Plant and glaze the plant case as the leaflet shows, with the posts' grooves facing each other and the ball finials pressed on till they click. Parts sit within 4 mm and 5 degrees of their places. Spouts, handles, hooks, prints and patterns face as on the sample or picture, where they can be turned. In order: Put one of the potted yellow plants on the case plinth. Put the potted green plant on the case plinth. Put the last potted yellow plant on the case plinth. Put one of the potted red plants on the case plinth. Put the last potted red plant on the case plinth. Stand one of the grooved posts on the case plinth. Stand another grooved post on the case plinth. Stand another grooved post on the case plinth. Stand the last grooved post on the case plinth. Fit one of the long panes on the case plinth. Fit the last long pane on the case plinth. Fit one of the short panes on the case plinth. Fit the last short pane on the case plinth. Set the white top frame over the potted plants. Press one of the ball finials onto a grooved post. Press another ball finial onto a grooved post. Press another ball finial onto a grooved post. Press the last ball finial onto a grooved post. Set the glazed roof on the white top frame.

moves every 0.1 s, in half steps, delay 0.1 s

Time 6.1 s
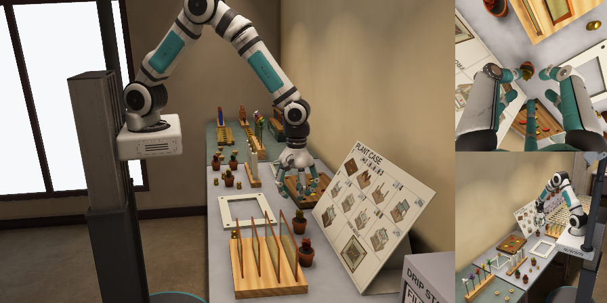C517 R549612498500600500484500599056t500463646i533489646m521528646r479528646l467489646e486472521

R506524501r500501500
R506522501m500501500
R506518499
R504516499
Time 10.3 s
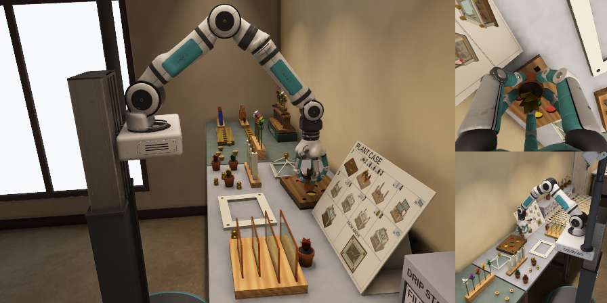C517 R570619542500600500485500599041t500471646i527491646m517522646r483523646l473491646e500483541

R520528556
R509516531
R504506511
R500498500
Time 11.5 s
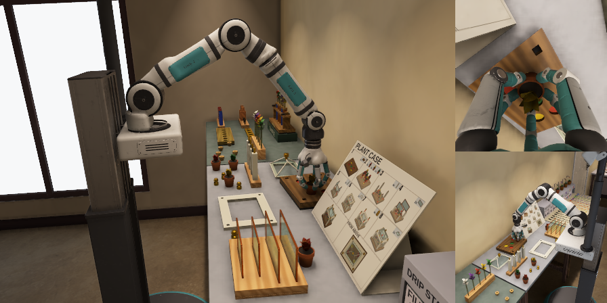C517 R576631555500600500484500599040t500471646i527491646m517522646r483523646l473491646e506493548

hold
Rt500514493i481506490m487483490r512483490l520506490
Rt500507497i491503496m494492496r506492496l509503496
Rt500499500i500500501m500500501r500500501l500500501
Ri501500500m500501500r500501500l499500500
Rt500499500
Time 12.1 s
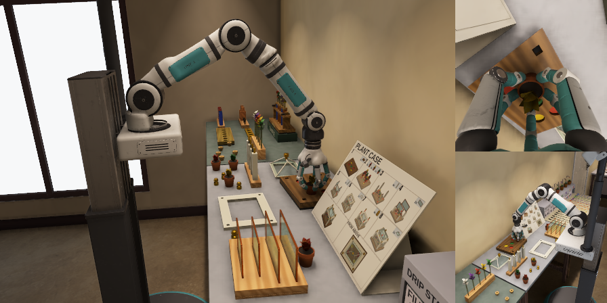C517 R576631555501600500484500599042t500471646i527491646m517523647r483523647l472491647e507493548

Ri500500499m500500499r500500499l500500499
Rt500499499i501499499m501501499r499501499l499499499
Rt500497499i503499499m502503499r498503499l497499499
Rt500497500i503499500l496499500
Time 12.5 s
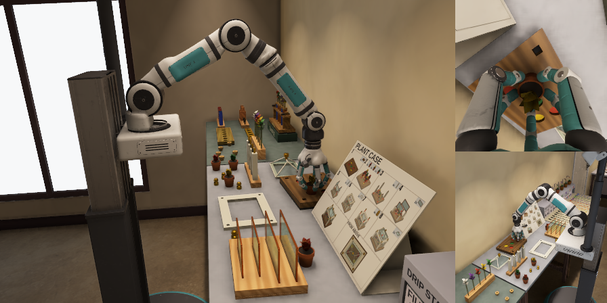C517 R576631555500600500484500599046t500469646i529490646m518524646r482525646l470490646e507493548

Rr498502500l498499500
Rm501502501r499501501
R498478500i501500501
R498450500
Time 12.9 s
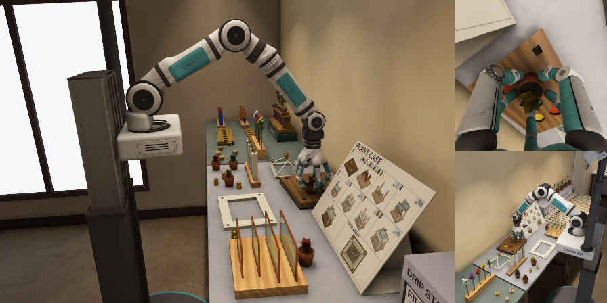C517 R576631555500600500484500599052t500466646i532489646m520527646r480528646l468489646e507493548

R496420501500502500500
R490400506500504500500t500499500i501500500m500501500r499501500l499500500
R478396524500512500500t500497501i503499500m501502500r498502500l497499501
R461408544500522500500
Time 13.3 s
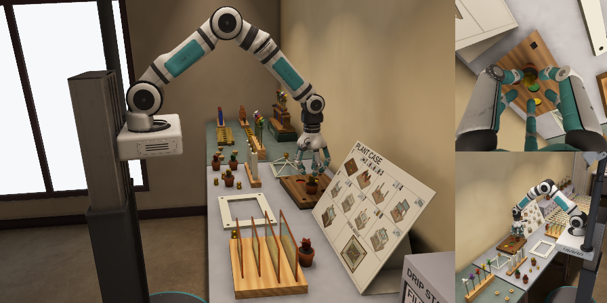C517 R575613556501600500487500599053t500466646i533489647m520528647r480528647l467489646e500484548

R447434562500530500500t500498500
R438460574501534502500r500501500l499500500
R432478581501538502500
R432486581502538500500
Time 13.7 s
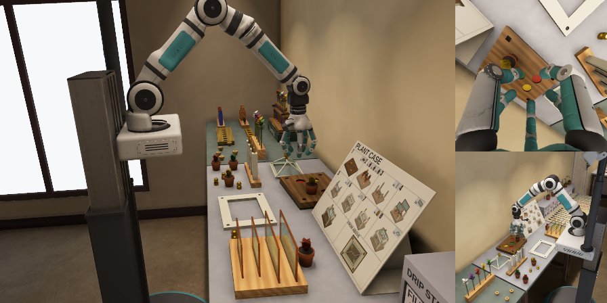C517 R563601571501600500510500600058t500463647i535488647m521530647r478530647l465489647e488472553

R432488581500538500500
R432488581502540500500
R432488581501540502500
R433488579501538502500
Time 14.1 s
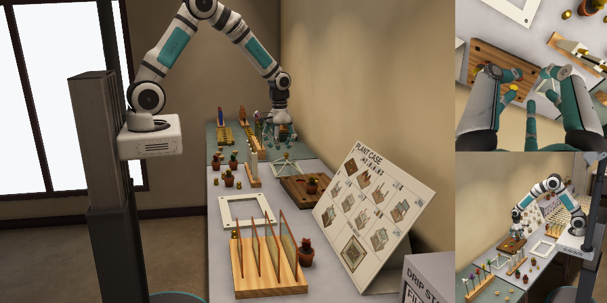C517 R548599589501600500538500592058t500463647i535488647m521530647r478530647l465489647e480467560

R433488579502538500500
R431488578502540500500
R432490581502540500500
R432494581502538500500
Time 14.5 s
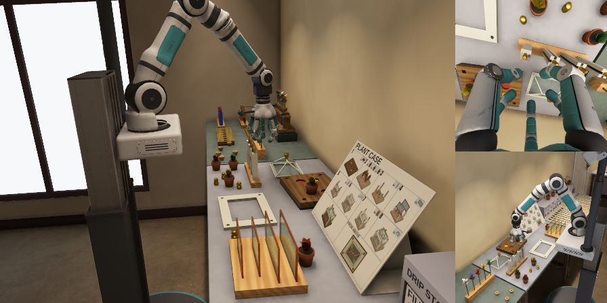C517 R534597606501600500563500577058t500463647i535488647m521530647r478530647l465489647e472464566

R432496581502538500500
R433496579501540502500
R433500579501540502500
R433506579502538500500
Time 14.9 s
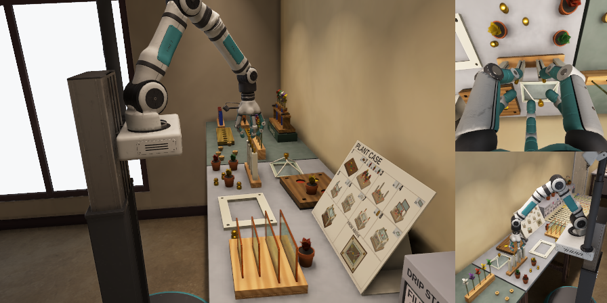C517 R520596624501600500583500556058t500463647i535488647m521530647r478530647l465489647e466463572

R435526575500536500500
R441550570502534500500
R452574559502528500500
R463586545502522500500
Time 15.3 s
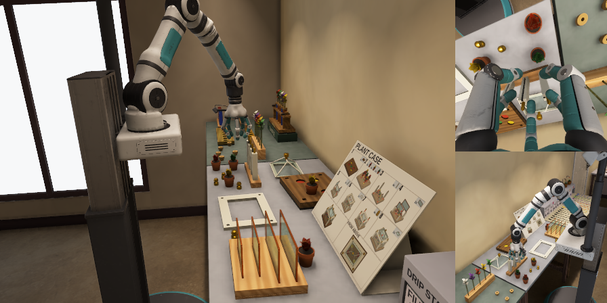C517 R506604641501600500595499533058t500463647i535488647m521530647r478530647l465489647e463467582

R476582525502514500500
R490564510502506500500
R496538499
hold
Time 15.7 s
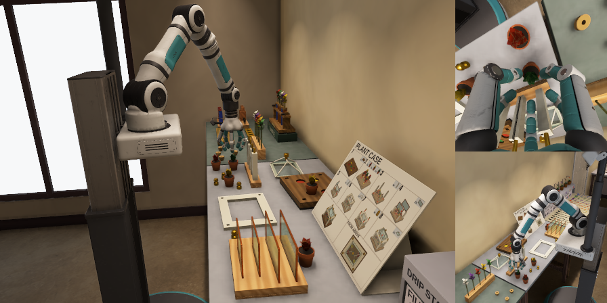C517 R502620646500600500597500524058t500463647i535488647m521530647r478530647l465489647e466477593

hold
R499498498
hold
R499512498
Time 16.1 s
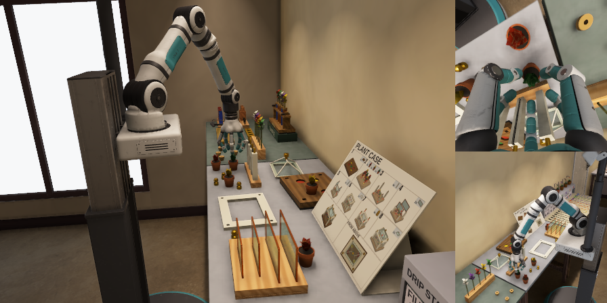C517 R502621646500600500597500524058t500463647i535488647m521530647r478530647l465489647e467478594

R496532499
R496552499
R498560500
R499552498
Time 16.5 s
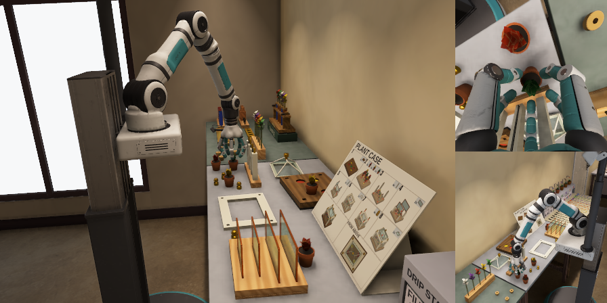C517 R502630646500600500597500524058t500463647i535488647m521530647r478530647l465489647e469482597

R499536498i499501500m499499500r500499500l501500500
R499518498t500504500i496502500m497496500r502496500l504501500
Rt500505500i495502500m497495500r503496500l505502500
Rt500505500i495501500m497495500r503496500l505502500
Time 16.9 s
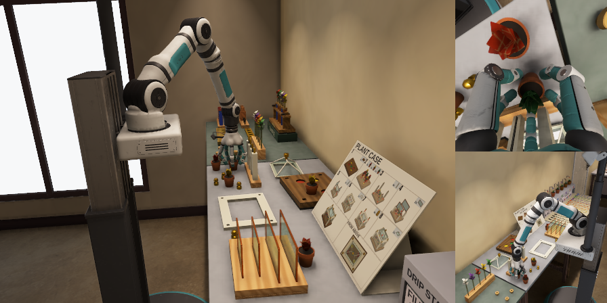C517 R502637646500600500597500524056t500464647i534489647m521529647r479529647l466489647e471488601

Rt500505500i495501500m497495500r503496500l505502500
Rt500505500i495502500m497495500r503496500l505502500
Rt500505500i495502500m496495500r503496500l505502500
Rt500501500i498501499m498498499r501499499l502500499
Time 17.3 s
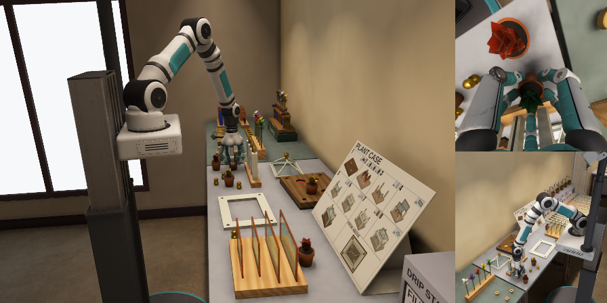C517 R502637646500600500597500525044t500470647i528491647m518524648r482524647l471491647e471488601

Rt500507497i490503495m493491495r506491495l511503495
Rt500513494i482506491m488484490r512484491l519506491
Rt500517492i477507488m485480487r515480488l524508488
R500478498
R500452498
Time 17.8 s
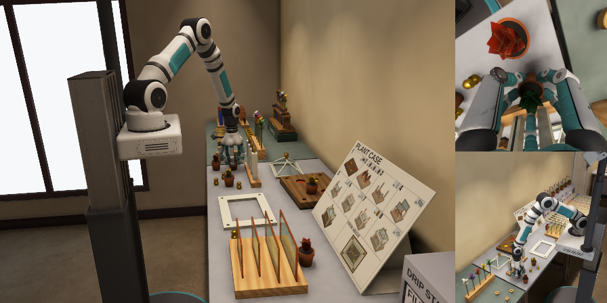C517 R502637646500600500597500525041t500471647i527491646m517523647r483523646l473491647e471488601

R499422498
R499402496
R507394487
R520396476500498500500
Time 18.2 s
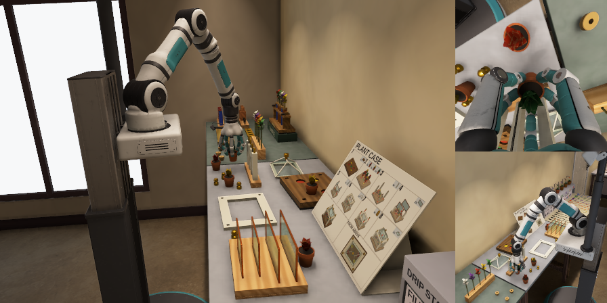C517 R502622646501600501597499525041t500472646i527491646m517522647r483523646l473491647e467478594

R530400468500496502500
R537402463498494501500
R543412457498492500500
R551422448500492500500
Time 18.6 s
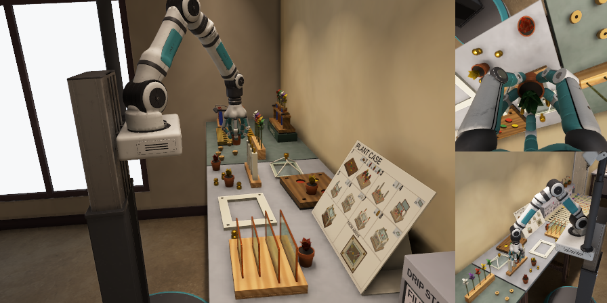C517 R508601640500600500596500527041t500472646i527491646m517522647r483523646l473491647e463467582

R560444438500490500500
R570468430500488500500
R574496427498488500500
R574518427498488500500
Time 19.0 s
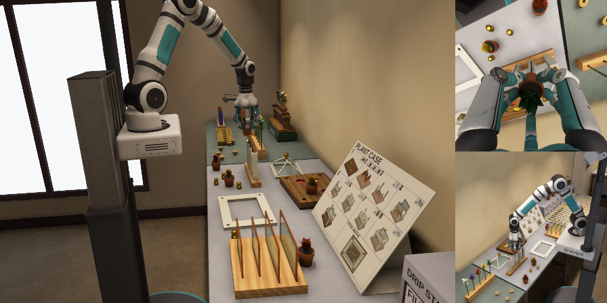C517 R521589627500600501594500534041t500472646i527491646m517522647r483523646l473491647e464462572

R572534428500488498500
R570540428500488498500
R568542427499490498500
R568542429499490498500
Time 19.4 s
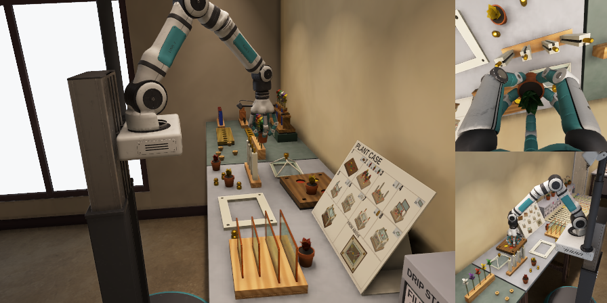C517 R537595612500600501590500543041t500472646i527491646m517522647r483523646l473491647e473466569

R567542431500488500500
R569544432500488500500
R570544430500490498500
R567544431500490498500
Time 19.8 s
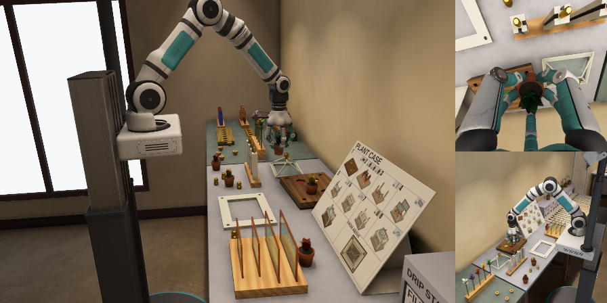C517 R553605598499600500586500550041t500472646i527491646m517522647r483523646l473491647e485473566

R565546431499488498500
R565550433498488500500
R564552435500490500500
R564550435500490498500
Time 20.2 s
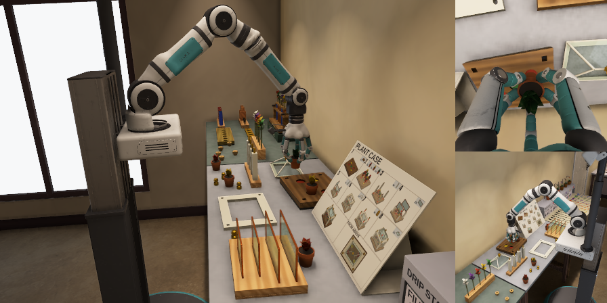C517 R566614585500600500582500557041t500472646i527491646m517522647r483523646l473491647e497483561

R554540445500492498500
R539530458500494498500
R522516476
hold
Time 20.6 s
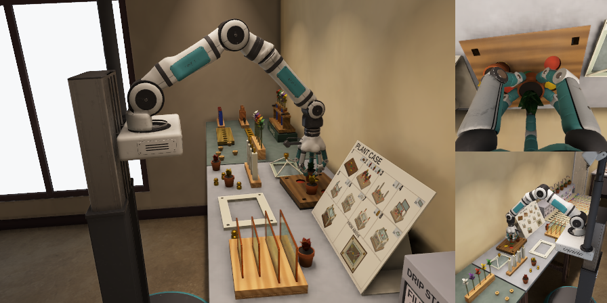C517 R579625572499600501578500562041t500472646i527491646m517522647r483523646l473491647e506494556

hold
hold
R499498498
R500508498
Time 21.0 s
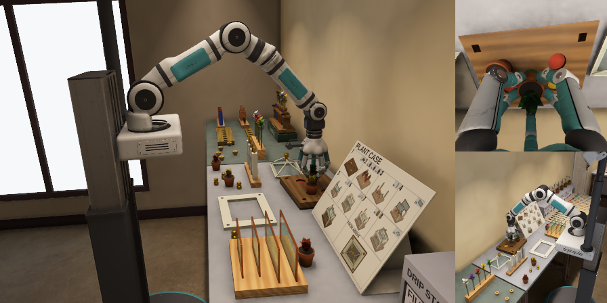C517 R580626571500600500578500563041t500472646i527491646m517522647r483523646l473491647e506494556

R500520500
R500524500
R498520500
R499512498
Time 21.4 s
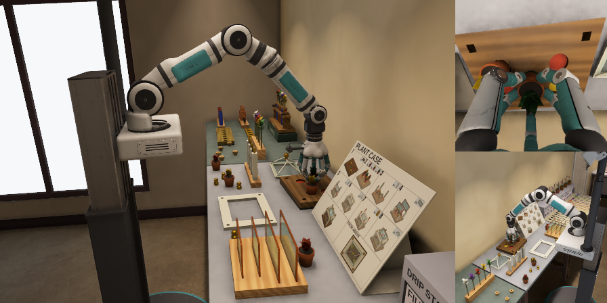C517 R581630571500600500578500562041t500472646i527491646m517522647r483523646l473491647e508497556

hold
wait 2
Rt500510495i485505493m490487493r509488493l515505493
Rt500502499i496501499m498497499r502497499l504501499
Rt500499500i501500500m500501500r500501500l499500500
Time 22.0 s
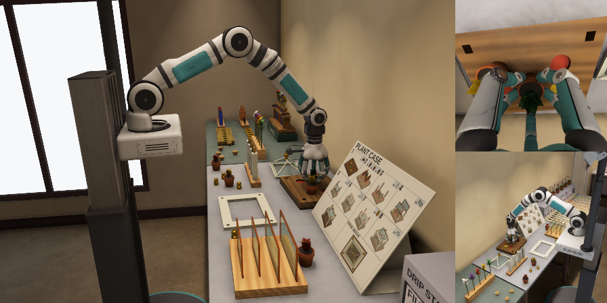C517 R581632571500600500578500562041t500472646i527491646m517522647r483523646l473491647e508498556

hold
Rt500499500m500500499r500500499
Ri501500500m500500499r500500499l499500500
Rt500496500i503499500m502502500r498502500l497499500
Ri504498500m503503500r497503500l496498500
Rm502503500r498503500
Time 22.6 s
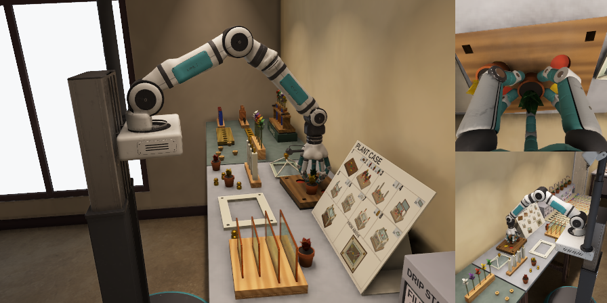C517 R581632571500600500578500562048t500468647i530490647m519525647r481525646l469490647e508498556

Ri502499500l498499500
R499490498i501500500
R499464498
R496434499
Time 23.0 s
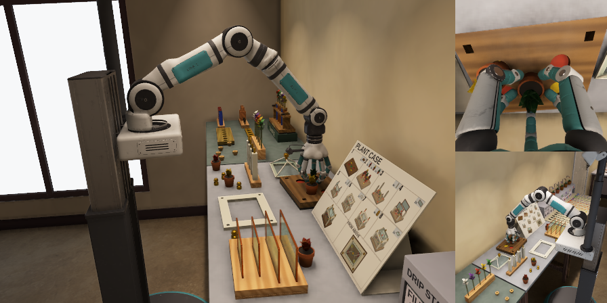C517 R581630571500600500578500562053t500466647i532489647m521527647r479528646l467489647e508498556

R489408502
R476400505t500498500i502500500m501502500r499502501l498500500
R450408513t500497500
R425428522500502502500i502499500m501502500r499502500
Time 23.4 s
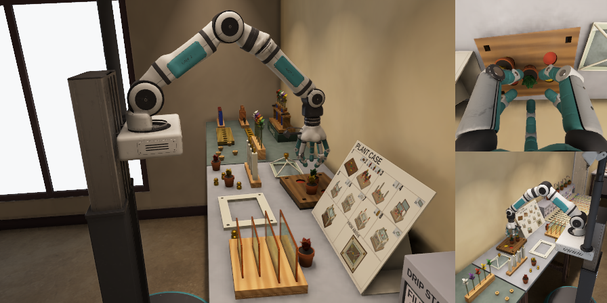C517 R578611572501600500578499562055t500465647i533489647m521528647r479529647l466489647e501486555

R405452527
R397470529500502500500
R392478531500504500500
R392480531
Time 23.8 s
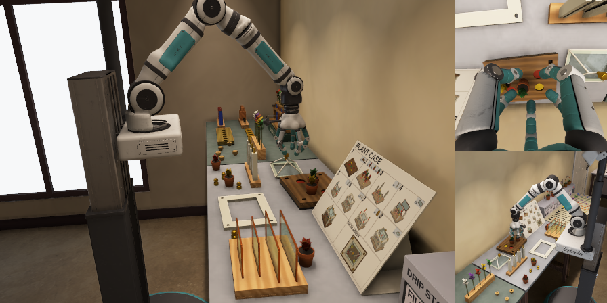C517 R557602578501600500579499561058t500463647i535488647m522530647r478530646l465489647e487472557

R394480531500504502500
R394480531
R392484531500502502500
R393488529500504502500
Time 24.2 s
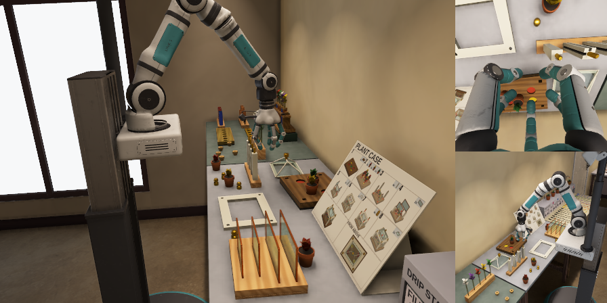C517 R534598586501600499581500559058t500463647i535488647m522530647r478530646l465489647e472462558

R393498529
R397512529502502500500
R408540526502502500500
R421566521
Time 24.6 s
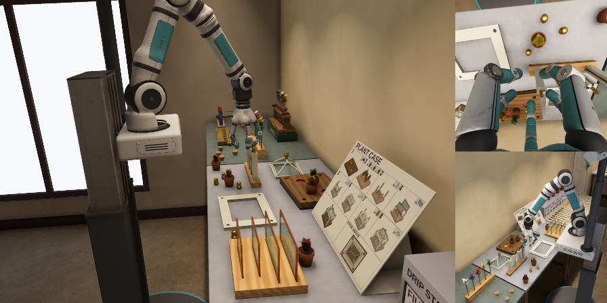C517 R512600592501600499582499557058t500463647i535488647m522530647r478530646l465489647e460457558

R434584518501502502500
R447584515
R461568509500502500500
R472546504
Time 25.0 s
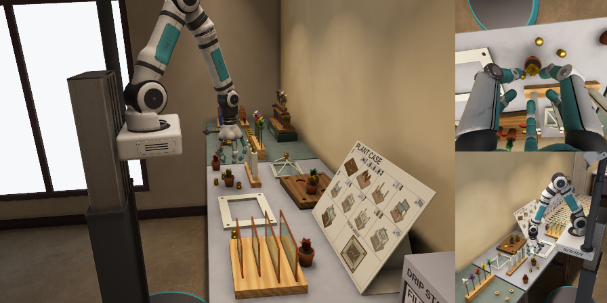C517 R499617596500600499583500556058t500463647i535488647m522530647r478530646l465489647e465461568

R485522501
hold
hold
R499498498
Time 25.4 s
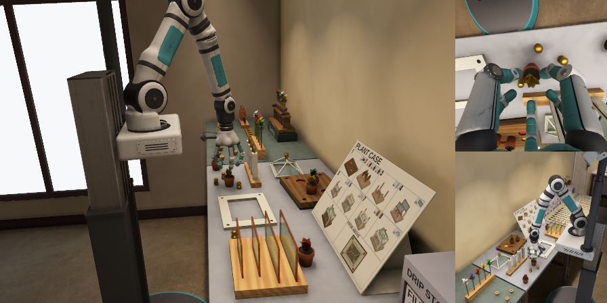C517 R497622597500600499583500556058t500463647i535488647m522530647r478530646l465489647e468464572

R498512500502500500500
R498532500
R500550500
R500558500
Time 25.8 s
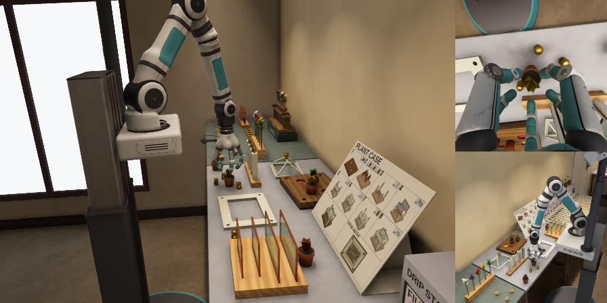C517 R496625597500600500583500556058t500463647i535488647m522530647r478530646l465489647e470466574

R500552498502500500500
R499536498t500501500i499501500m499499500l502500500
R499518498t500504500i496502500m497496500r502497500l505502500
Rt500505500i495502500r503496500l506502500
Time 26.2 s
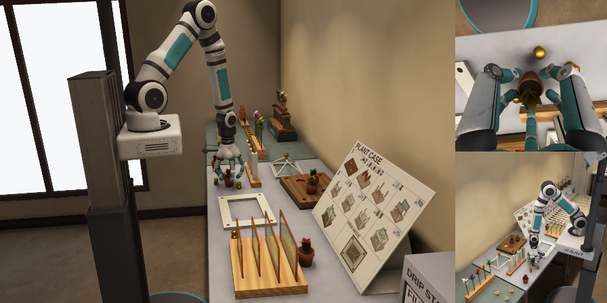C517 R497636597500600501583500556057t500463647i534489647m521529647r478530646l466489647e478474580

Rt500505500i495502500m497496500l506502500
R499498498t500505500i495502500m497496500r503496500l506502499
Rt500505500i495502500m497496500r503496500l506502499
Rt500505500i495502500m497496500l501500499
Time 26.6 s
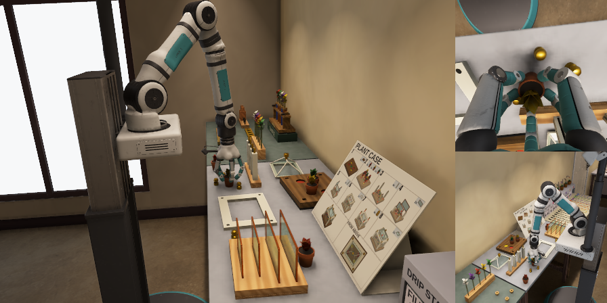C517 R497637597500600501583500556046t500470647i529491647m518525647r481525646l472491647e478475581

Rt500500499i500500499m500499500r503496500
Rt500505498i492502497m495493497r504495498l508502497
Rt500511495i484505492m490486492r509488493l517505493
R499498498t500517492i476508488m485480487r513482488l524508488
R500478498t500517492
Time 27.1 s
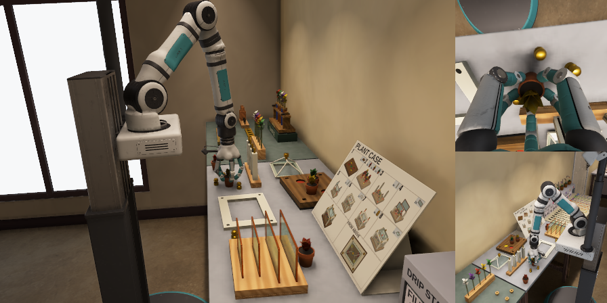C517 R497637597500600501583500556042t500471647i528491647m517523647r483523647l473491646e478475581

R505450497i477507488
R515422495
R528404494
R536396494
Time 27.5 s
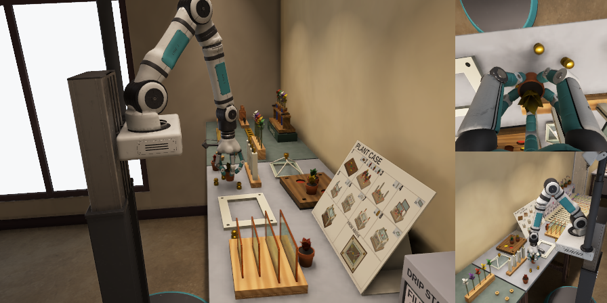C517 R498630597500600501583500556041t500472646i527492646m517523646r483523646l473491646e473468575

R539394493500498500500
R541394493
R543396491
R558410491498498500500
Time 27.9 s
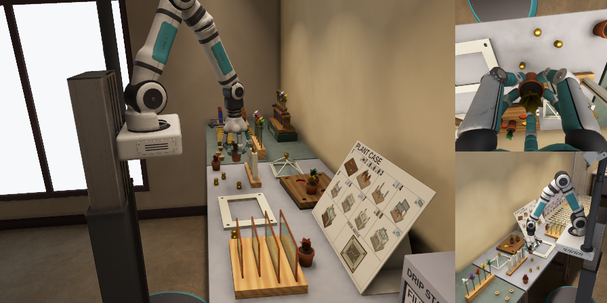C517 R507605596500600501582499557041t500472646i527492646m517523646r483522646l473491646e460458562

R576428489
R593458489500498500500
R602490487500496500500
R604520485
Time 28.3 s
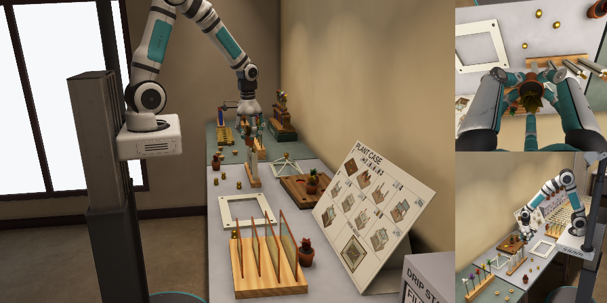C517 R522590594500600501582500558041t500472646i527492646m517523646r483522646l473491646e459456557

R602538487500498500500
R597548488500498500500
R595554487500496498500
R593556487
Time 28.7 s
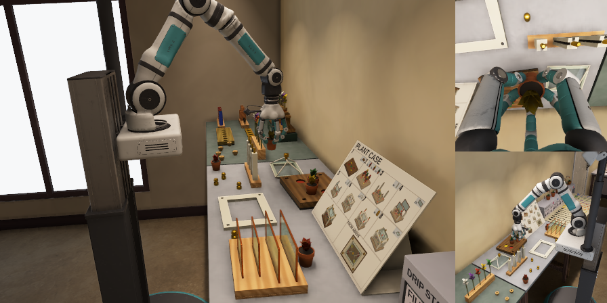C517 R545597592499600500580501559041t500472646i527492646m517523646r483522646l473491646e476465561

R593554487500498498500
R593554487500498498500
R593554487500498498500
R591558488500498498500
